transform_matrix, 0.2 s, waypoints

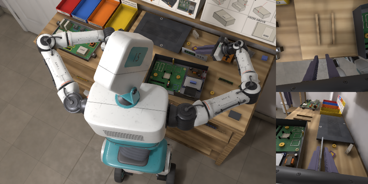R 572 -277 90, 26 77 -57, 95 -32 0, 15. L 421 170 107, -1 0 -100, -25 -97 0, 26. Base. Camera -377 -226 1448, 42 17 -89, 17 -98 -10
right matrix: 0.184 0.947 0.263 0.572 0.545 -0.321 0.775 -0.277 0.818 0.001 -0.575 0.090; gripper: 0.015
left matrix: 0.968 -0.253 -0.005 0.421 -0.253 -0.968 0.000 0.170 -0.005 0.001 -1.000 0.107; gripper: 0.026
base: 0.000 0.000 0.000

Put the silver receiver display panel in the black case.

right matrix: 0.186 0.946 0.264 0.574 0.546 -0.323 0.773 -0.272 0.817 0.000 -0.577 0.081
